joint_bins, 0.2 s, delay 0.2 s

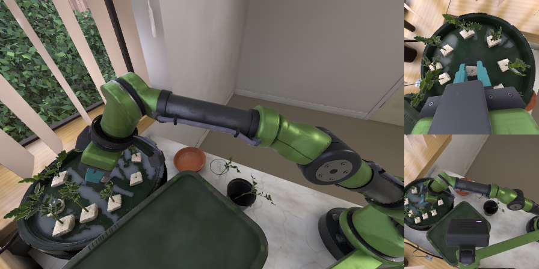R joints -59 56 10 24 -25 76 -30, 315 625 975, 19 56 -80, 95 -32 0, 26. Camera 58 471 1253, 69 -26 -67, -35 -94 0

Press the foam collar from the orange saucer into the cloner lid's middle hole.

129 125 129 135 129 123 130 57
